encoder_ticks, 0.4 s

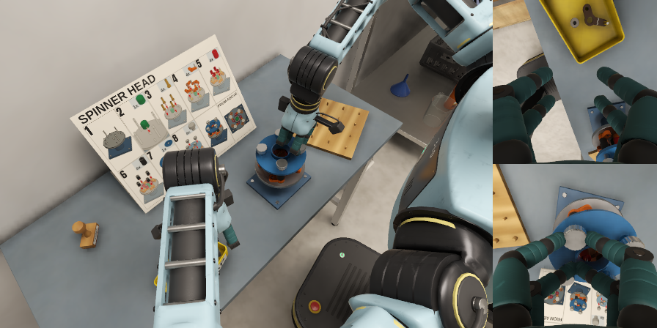R joints 115 21 -108 115 104 -73 -3, 373 -15 160, 8 0 -100, -3 100 0, 17, tips 18 -16 129, 19 17 130, -19 5 126, -19 -3 126. L joints 128 72 -122 125 -79 87 25, 385 275 175, 0 0 -100, 91 -42 0, 46, tips 19 31 131, 19 -31 131, -19 -32 131, -19 31 131. Torso joints 664. Base. Camera 184 406 739, 36 -44 -82, -82 -57 -5
3361,2288,823,3357,3229,1217,2014,17,18,-16,129,19,17,130,-19,5,126,-19,-3,126,3504,2864,654,3472,1152,3034,2333,46,19,31,131,19,-31,131,-19,-32,131,-19,31,131,664,0,0,2048

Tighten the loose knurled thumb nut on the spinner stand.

3428,2266,764,3353,3313,1223,2715,2,19,21,105,19,-33,85,-19,-33,90,-19,33,91,3504,2863,655,3471,1153,3034,2334,46,19,31,130,19,-32,131,-19,-32,131,-19,32,131,664,0,0,2048
